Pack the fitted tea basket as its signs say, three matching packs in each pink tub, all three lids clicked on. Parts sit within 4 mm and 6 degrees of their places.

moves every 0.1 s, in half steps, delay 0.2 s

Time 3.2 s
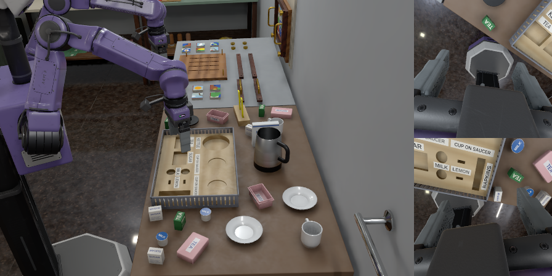C533 R472668510500600500539500408094e394582522 L446657633500600500539500408094e365585618

hold
R500496500 L500496500
R500484500e500484500 L500482500e500484500
R500464500e500466500 L500464500e500466500
R500446500e498448499 L500446500e498448499
R498432499e497442498 L498432499e498442499
R498436499e497442498 L498436499e498442499
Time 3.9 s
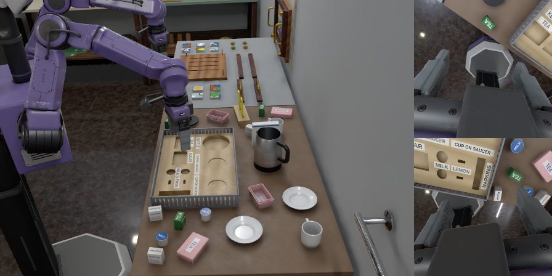C533 R472666511500600500539500408094e394580522 L446656633500600500540500408094e365583618

R500438500e498444499 L500438500e498444499
R500444500e500446500 L500446500e500446500
R502448501e500446500 L502448501e500446500
R500448500e500446500 L500448500e500446500
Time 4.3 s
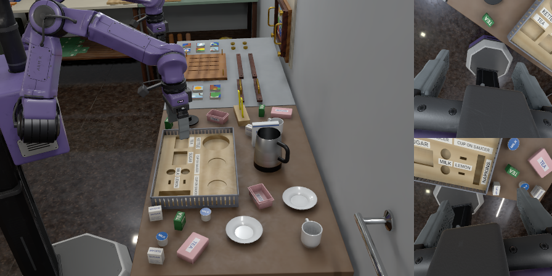C533 R472655510500600500539500408094e394571521 L445644632500600500539500408094e364574618

R500452500e502446501 L500452500e502446501
R498464499e505454503 L500464500e502452501
hold
hold
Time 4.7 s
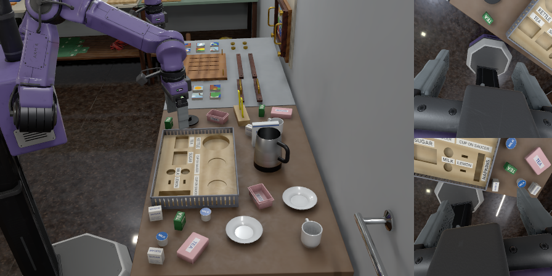C533 R472646510500600500539500408094e394562521 L446636633500600500540500408094e364565618

hold
L500500500
hold
hold
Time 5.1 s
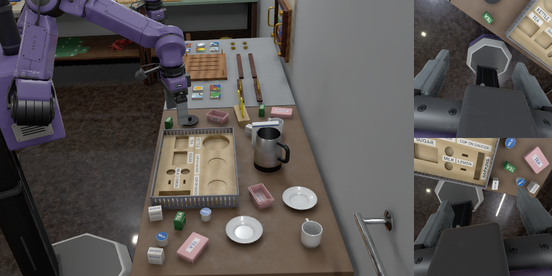C533 R472644510500600500540500408094e394559522 L446633633500600500539500408094e365561618

Re501496491
Re501490475
Re502486462
R500500500
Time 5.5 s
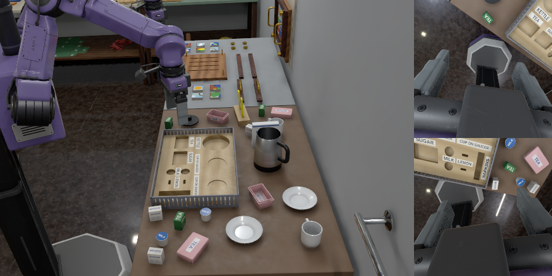C533 R472644510500600500539500408094e394559522 L446633632500600500539500408094e365561618

hold
hold
hold
hold
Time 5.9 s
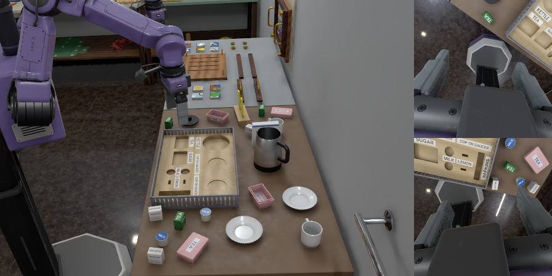C533 R472644510500600500540500408094e395557517 L446633632500600500540500408094e365561618

B506500507
B517500518
R503500502 L501500503 B530501533
B542502546
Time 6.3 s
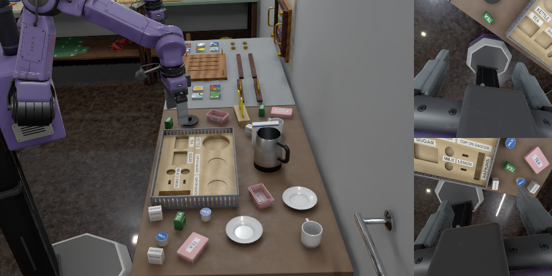C533 R472644511500600500540500408094e395557517 L445633633500600500540500408094e365561618

R509504512 B552503558
L504504509 B560504566
R500500507 B566504572
L496500502 B570505576
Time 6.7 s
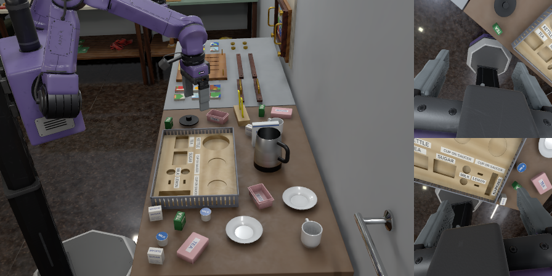C533 R488644533500600500550500413094e411557531 L448633651500600500550500414094e369561628

B572505578
B571505579
B568505573
B562504568
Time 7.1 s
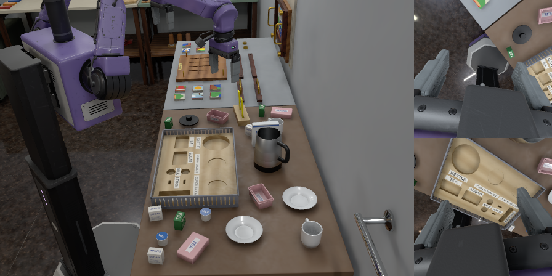C533 R511644579500600500567500426094e436557560 L446633686500600500567500426094e374561646

B554503558
B544502547
R498496492 B532502535
L500496493 B520501522
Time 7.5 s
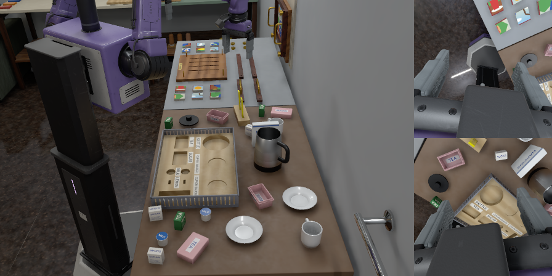C533 R523644625500600500580500440094e452557591 L439634717500600500580500440094e376561663

hold
R499498490 L501494491 B500501495
R499498490 B495501486
B493501477
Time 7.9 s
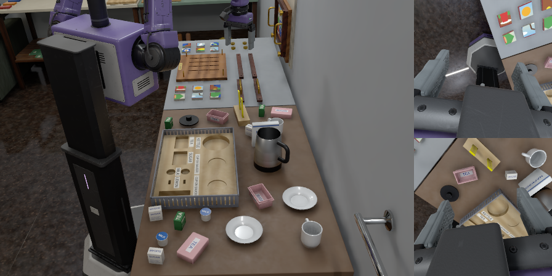C533 R525644642500600499584500446094e457557603 L435634728500600500584500446094e376561670

L503500499 B491501469
B489501459
R501500498 L503500499 B487501450
B485501443
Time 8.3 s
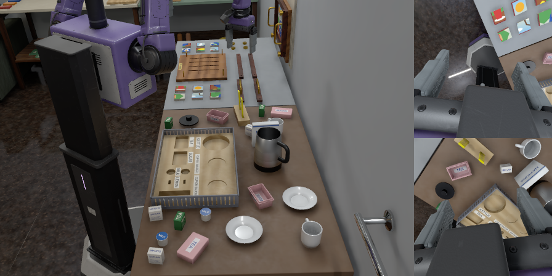C533 R526644632500600500581500442094e456557597 L440633723500600500581500442094e379561669

L501498494 B482502436
B481502430
R499500497 B480502424
B479502421
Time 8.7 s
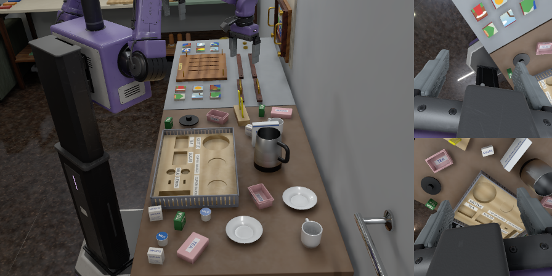C533 R527644605500600500570500429094e453557582 L459633709500600500570500429094e388561666

R498500499 B477502416
B477502414
B477503412
R498498499 L498498499 B477503411
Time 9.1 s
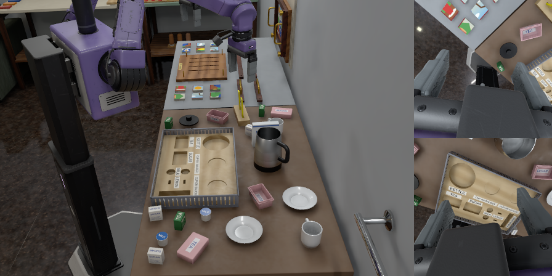C533 R522644568500600500553500415094e444557563 L478634685500600500553500415094e400561659

B477503412
B478503416
B478502418
B479502421
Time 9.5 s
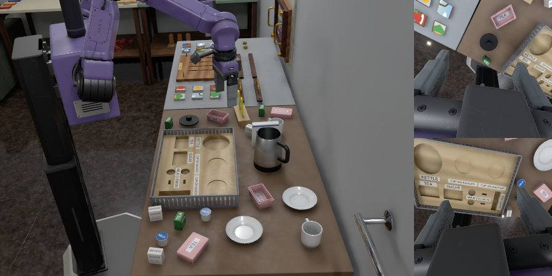C533 R508644534500600500533500406094e429557544 L491633658500600500533500406094e410561648

B480502425
B482502429
B484502437
B486502444
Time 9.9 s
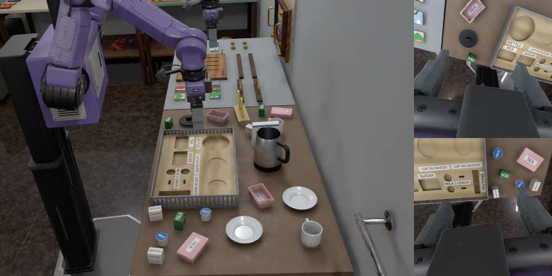C533 R484644500500600500508500400094e413557531 L498633624500600500508500400094e417561637

B488502452
R502500504 B490502459
L500500504 B492502469
B494501477
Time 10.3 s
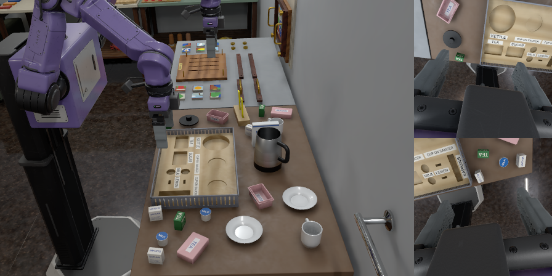C533 R466644483500600500493500400094e399557524 L498633604500600500493500400094e420561627

B497501487
R502500504
hold
R503500502
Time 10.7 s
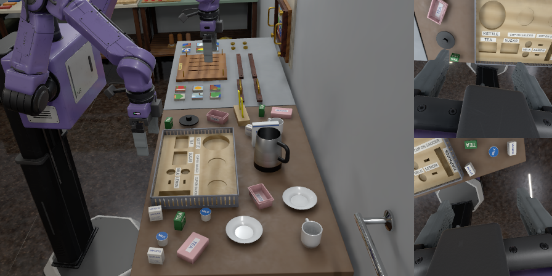C533 R455644476500600500486500401094e393557522 L497633594500600500486500401094e421561624

L500500500
hold
hold
hold
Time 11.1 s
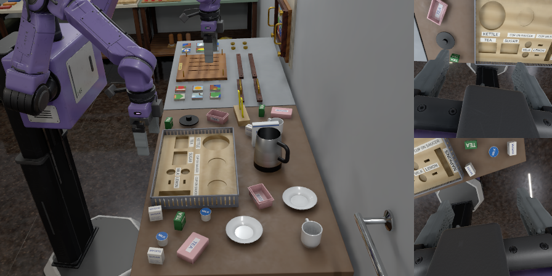C533 R456644476500600500485500401094e393557522 L498633593500600500485500401094e421561624

hold
R505506503500496500500 L500510507500502500500 B500500500
R513516506500490500500 L501524514
R526534511500480500500 L501550529500506500500
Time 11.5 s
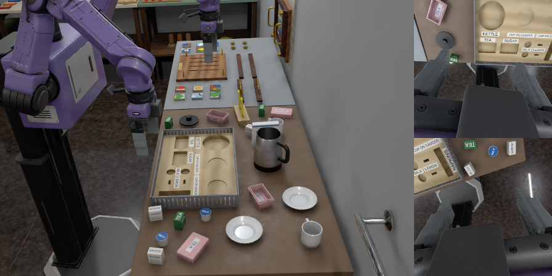C533 R455644476500600500485500401094e393557522 L497633593500600500485500401094e421561624

R542550516500472500460 L505574543500510500478
R557566522500464500460 L506600560500514500500
R566576526500456500466 L506616567500516500500
R570582528500452500500 L505622573500516500500
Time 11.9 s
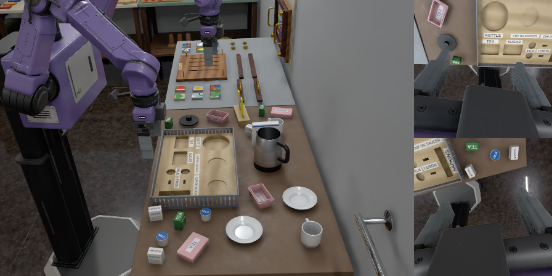C533 R457647477500600500491500400094e396558520 L497638596500600500483500401092e422562625

R571584529500450500500 L505624573500516500500
R570588528501452498500e570548481 L504624575500516500500
R570594528501452498500e571556482 L504626575500516500500
R568606527499454497500 L504626575501516498500
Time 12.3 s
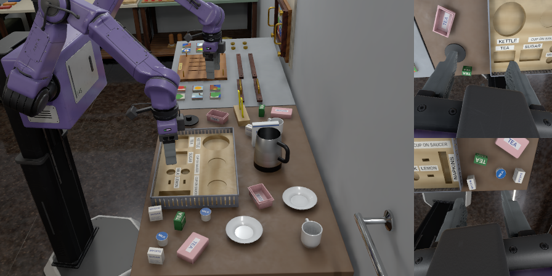C533 R469661481499600500519500402052e406563516 L499659608500600500473500404072e428565631

R565616528499456497500 L504626575501516498500
R558626523499460497500 L505624573501516498500
R549630520500466500500 L503624572500516500500
R537634516500472500500 L503622572500516500500
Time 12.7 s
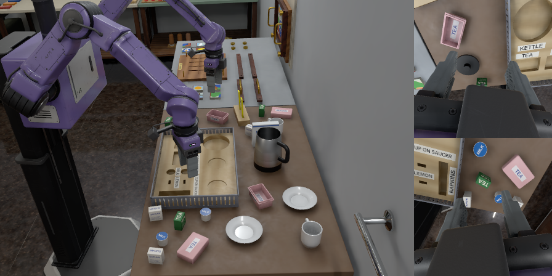C533 R480678486499600500544500410052e418573513 L499680620500600500465500406072e436572637

R528632512500480500500 L504618570500516500500
R518620509499486497500 L504606563500514500500
R511600504499492497500 L505590554501512498500
R504574500 L501566540501510498500
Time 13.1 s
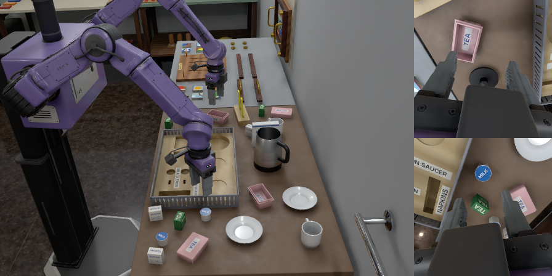C533 R488699489499600500559501419052e429588509 L500700632499600500456500410072e444583643

R501548498 L500544528
R498526499
R500510500
hold
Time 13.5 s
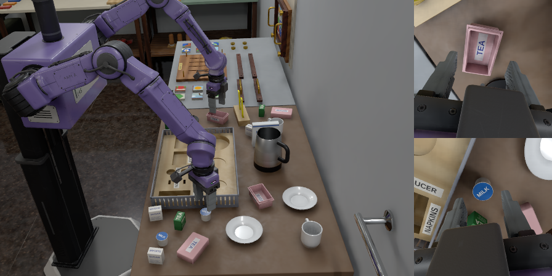C533 R489712489499600500562500421052e433598507 L501712639499600500451500413072e448592647

L500500500
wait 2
R500508500
R500518500e506516506
R500534500
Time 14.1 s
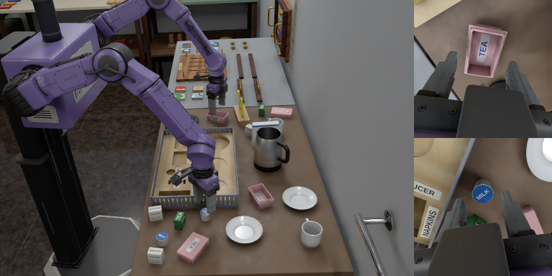C533 R489715489500600500562500421052e434599507 L501714640500600500450500413072e449593647

R500544500
R500542500
R498534499
R498520499
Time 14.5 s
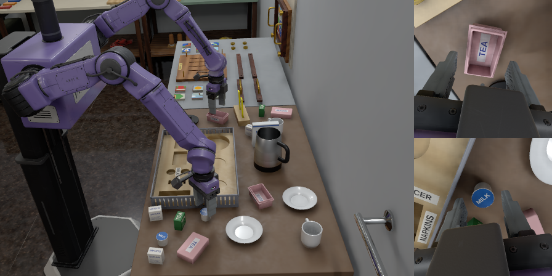C533 R489719489500600500562500421052e435602508 L501714640500600500450500413072e449593647

R500510500
hold
hold
hold
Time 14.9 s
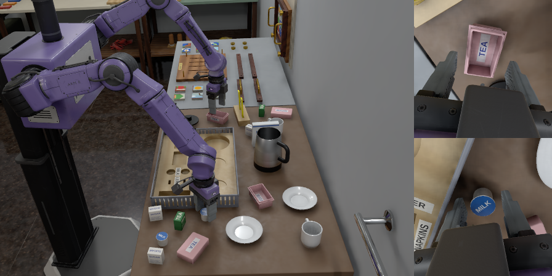C533 R489723489500600500562500421052e436606507 L501714640500600500450500413072e449593647

R500500500500500500480
hold
hold
hold
hold
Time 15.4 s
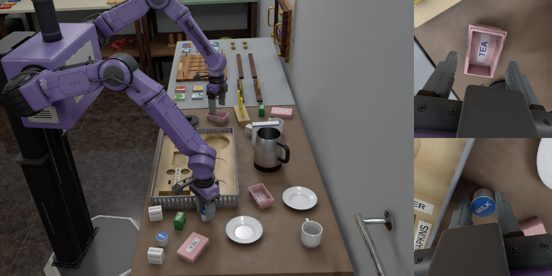C533 R489724489500600500562500421034e436606507 L501714640500600500450500413072e449593647

hold
R498490499
R498476499
R500448500
R499422502
R499400506500498500500
R493392515500494500500
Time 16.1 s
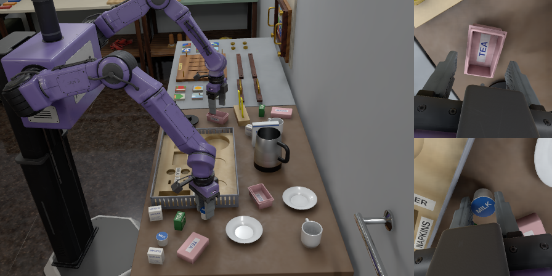C533 R489721489500600500562500421034e435604507 L501714640500600500450500413072e449593647

R487412534500488500500
R479440555500480500500
R468474584502470501500e477460549
R461498603499464502500e481470547
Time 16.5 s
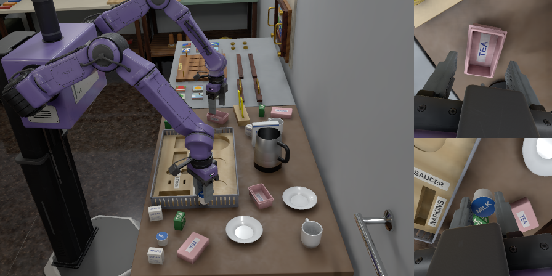C533 R489706490500600500563500422034e430591509 L501714640500600500450500413072e449593647

R455512620499458502500e483478544
R454518626499456502500e486482527
R453518628502454501500e488486521
R454518626502454501500e491490518
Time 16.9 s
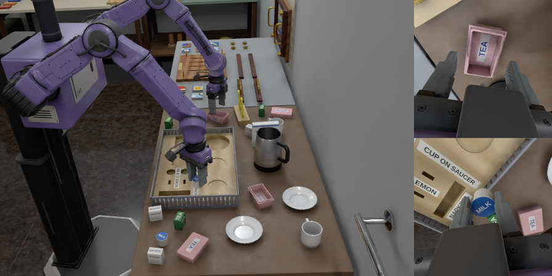C533 R484702504500600500575500434034e427585517 L501714640500600500450500413072e449593647

R453520624502456501500e495496516
R456524616500458500500e502504513
R465536593500466500500e511518509
R476546567501476498500e517530506
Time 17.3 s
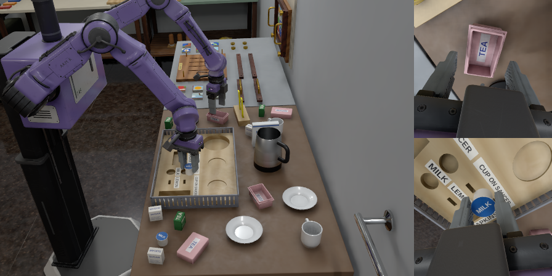C533 R476705524500600500589500455034e425583520 L501714640500600500450500413072e449593647

R487546537e519534500
R494538517503494499500
R498522503
hold
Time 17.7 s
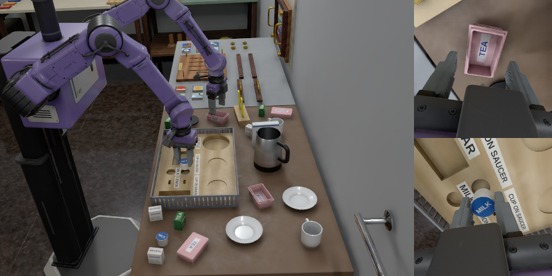C533 R470712540500600499596500473034e427587522 L501714640500600500450500413072e449593647

R500502500
hold
hold
R500504500 L500510500
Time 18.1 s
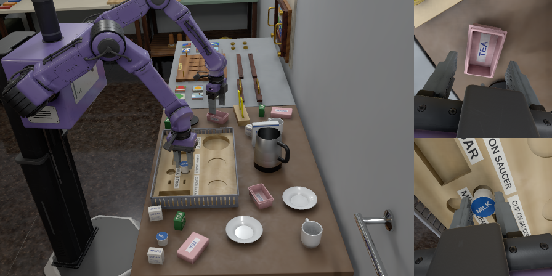C533 R470714541500600500597500474034e429589521 L501714640500600500450500413072e449593647

R501510503 L498520499
R501516503 L498538499
R501520503 L500548500
R500520500 L499546502
R500516500 L500536500
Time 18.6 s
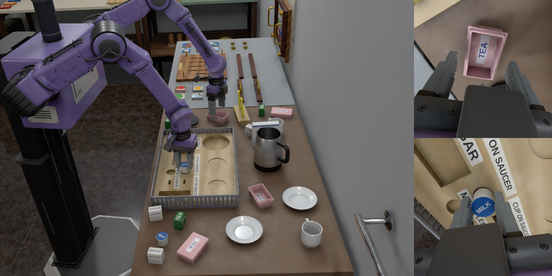C533 R470716541500600500597500474034e429590522 L501716640500600500450500413072e449595647

R500510500 L500520500
L500512500
R498502499
hold
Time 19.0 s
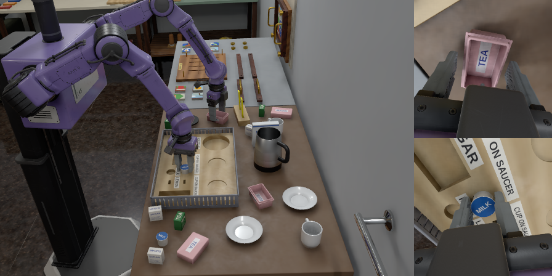C533 R470718541500600500597500474034e430592522 L501723640500600500450500413072e452600646

hold
L498500499498500499481
hold
hold
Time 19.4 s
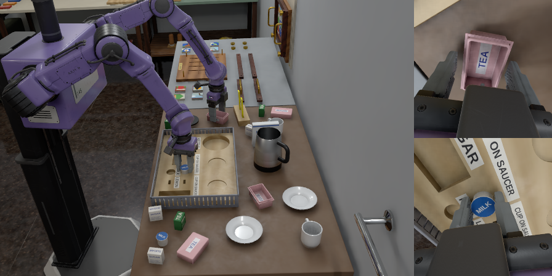C533 R470719541500600500597500474034e430592522 L501724641500600500450500413072e452601646

hold
hold
hold
R500500500499500502510 L500486500
R500498500 L501472498
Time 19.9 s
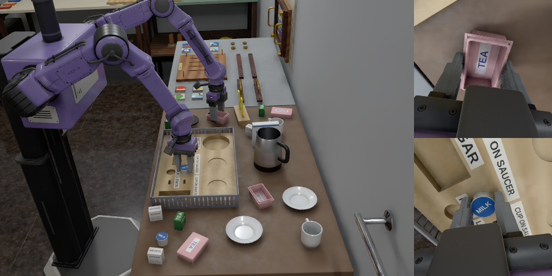C533 R470719541500600500597500474034e430592522 L500724640500600500450500413055e452601647

R500488500 L495444492500506500500
R500474500 L488426481500512500500
R499448497501498498500 L472424462502524501500
R498428492501496498500 L458436442502534501500
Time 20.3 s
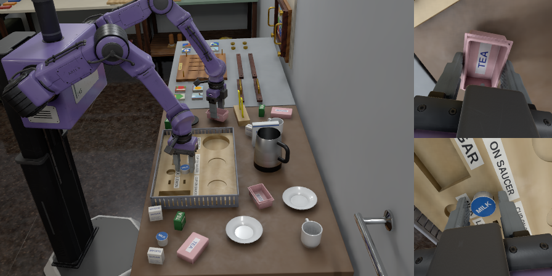C533 R470718541499600500597501474044e430592522 L500719640500600500449500414055e450598647

R500422481501488498500 L448452424502542501500
R500432469500478500500 L443464417500546500500
R499458455499466502500 L441470413499550502500e479458473
R498480445499458502512 L439472412499550502500e479462473
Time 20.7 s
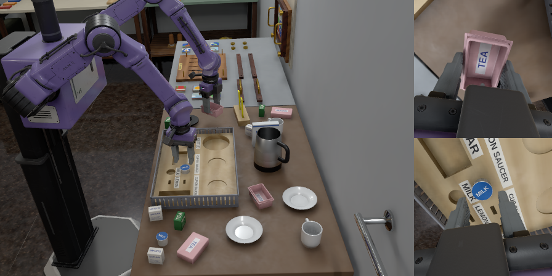C533 R470707539501600500597500477044e426585520 L494708631500600500434500425055e446587644

R498496438499454502500 L439472412499550502500e480466471
R499502436500452500500 L439472412500550500500e478468466
R497502435500452500500 L439472412500550500500
R497502435500450500500 L439472412500550500500
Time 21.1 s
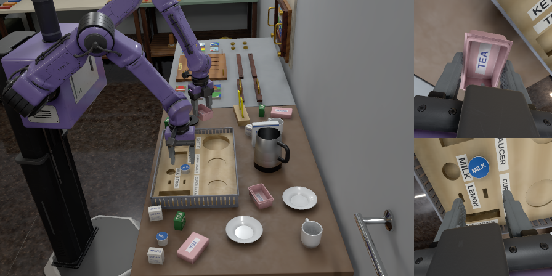C533 R470703532500600500600500497056e424581511 L485704618500600500418500443055e442580639

R497502435500450500500 L439472412500550500500
R499504436500450500500 L441474413500550500500
R499504436500452500500 L444480419499548502500
R499504436500452500500 L448492427499542502500
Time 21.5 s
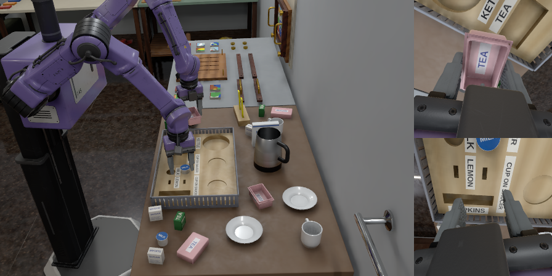C533 R470704521500600500597500525056e424581501 L475700604500600500405501469055e438575633

R499504436500452500500 L458522442499534502500
R498504438500452500500 L469554455500526500500
R497504435500452500500 L482580473
R499504436500452500500 L492586486
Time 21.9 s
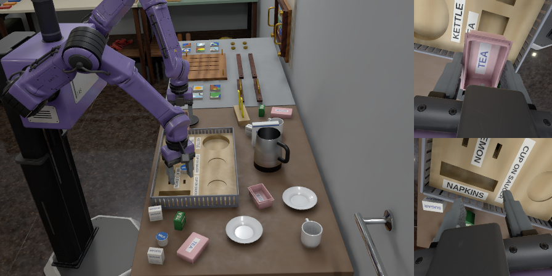C533 R469704510500600500585500553056e422583490 L466699590500600500400500495055e436573627

R497502435498452499500 L498572496
R499502436498452499500 L500552500
R498502438498452499500
R498502438500452500500 L499512502
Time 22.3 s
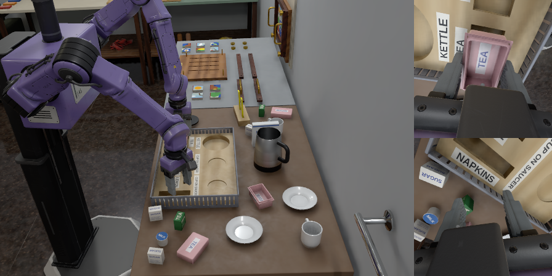C533 R469705499500600500567500574056e419586480 L464712588500600500400500500055e441581618

R498504438500452500500
R499508439500454500500
R499518448500460500500
R498528457500468500500
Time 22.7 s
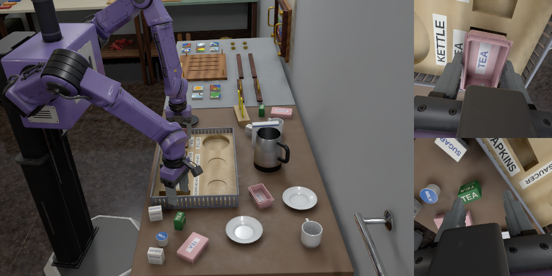C533 R469705489500600500544500590056e415589470 L464714588500600500400500500055e443583616

R498532473500480500500
R499532486
R500520496500496500500
hold
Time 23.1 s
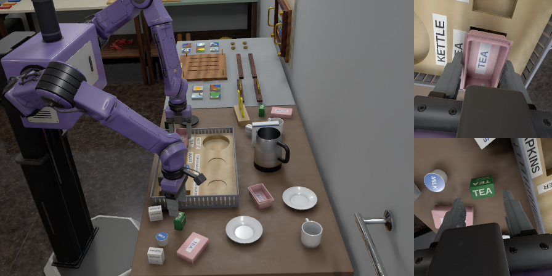C533 R468710482500600500528500596056e413594464 L464714588500600500400500500055e443583616

hold
hold
R499508502 L498504499
R501518503 L498510499
R501532503 L498518499
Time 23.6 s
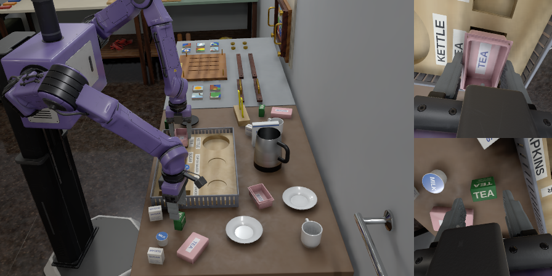C533 R468712482500600500527500596056e414595464 L464714588500600500400500500055e443583616

R501540503 L500522500
R501538503 L500522500
R500530500498500499500 L500520500
R500518500
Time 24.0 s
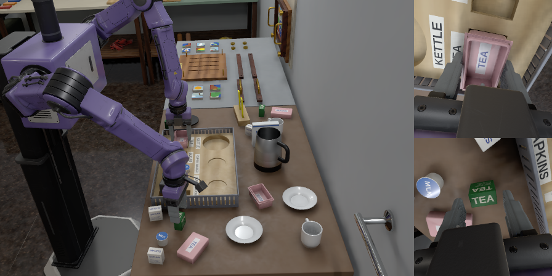C533 R469717482500600500527500596056e416598465 L464717588500600500400500500055e443585615

R500510500
R500504500
R500502500
hold
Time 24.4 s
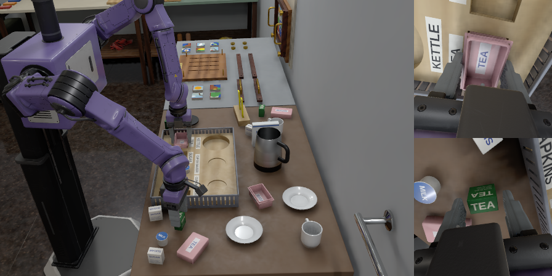C533 R469720482500600500527500596056e418600466 L464719588500600500400500500055e444587614

R500500500500500500483
hold
hold
hold
hold
